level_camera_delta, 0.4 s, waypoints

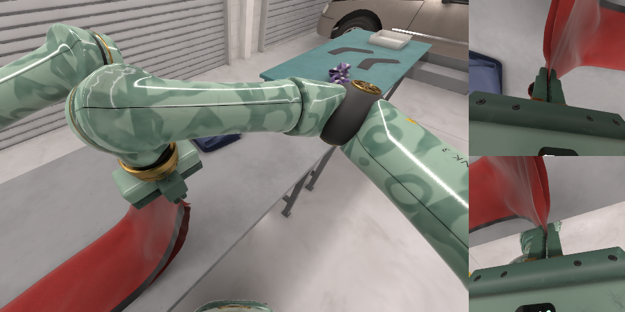R -109 313 176, -1 99 13, 77 -8 64, 5. L -198 314 286, 5 100 5, -78 8 -63, 4. Base. Head 0 49. Camera 1387, 0 75 66, 100 0 0

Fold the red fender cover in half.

R493480496502499500502 L492479496500500499496 B500500500 E499500
